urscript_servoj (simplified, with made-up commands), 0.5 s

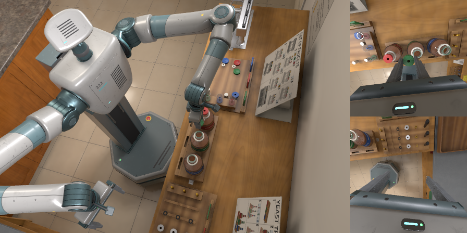R joints -10 122 12 124 118 -73 36, 427 -431 383, 0 0 -100, 0 -100 0, 128. L joints 101 28 -102 117 -85 80 -77, 511 85 244, -1 1 -100, 28 -96 -1, 39. Torso joints 744. Base. Camera 819 -334 1345, -34 31 -89, 84 52 -14
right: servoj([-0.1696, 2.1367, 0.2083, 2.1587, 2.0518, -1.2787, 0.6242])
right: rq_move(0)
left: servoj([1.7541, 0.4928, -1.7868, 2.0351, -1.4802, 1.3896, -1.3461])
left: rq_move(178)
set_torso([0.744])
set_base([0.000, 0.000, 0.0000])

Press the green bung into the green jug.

right: servoj([-0.1689, 2.1363, 0.2084, 2.1598, 2.0524, -1.2781, 0.6251])
left: servoj([1.7066, 0.3987, -1.7982, 1.9537, -1.5228, 1.3647, -1.3424])
left: rq_move(198)
set_base([0.000, 0.000, 0.0001])
